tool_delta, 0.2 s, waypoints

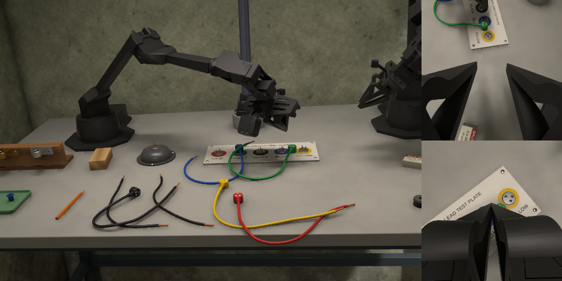R 155 439 1142, 41 84 36, 73 -7 -68, 0. L 346 369 1095, -62 74 26, 36 -3 93, 36. Camera 511, -3 37 93, 100 9 0

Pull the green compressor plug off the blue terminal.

R503504496499500501508 L500500500500500500500
